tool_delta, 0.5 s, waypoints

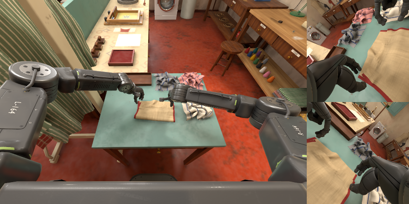R 102 571 403, 0 100 -6, 0 6 100, 30, tips 12 18 104, 20 61 105, 5 60 105, -9 34 55, -18 33 50. L -89 592 434, -4 98 -22, -49 -21 -85, 30, tips 13 -18 104, 20 -61 105, 5 -61 105, -8 -34 55, -18 -33 50. Base. Head 0 54. Camera 1439, 0 82 58, 100 0 0

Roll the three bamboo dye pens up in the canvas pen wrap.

R505481495480500500499t500500500i500500500m500500500r500500500l501500500 L496496493500500500501t500500500i500501500m500500500r500500499l500500500 B500500500 E501500
